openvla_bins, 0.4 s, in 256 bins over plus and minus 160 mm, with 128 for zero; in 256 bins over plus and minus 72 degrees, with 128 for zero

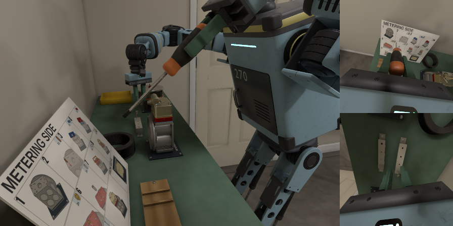R -137 -66 999, 3 94 35, -83 22 -52, 22. L 34 -113 370, -70 71 10, -21 -34 92, 29. Base. Camera 1276, -3 -94 -35

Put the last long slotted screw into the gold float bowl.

108 140 179 127 116 123 52 128 128 128 128 128 128 26 128 128 128
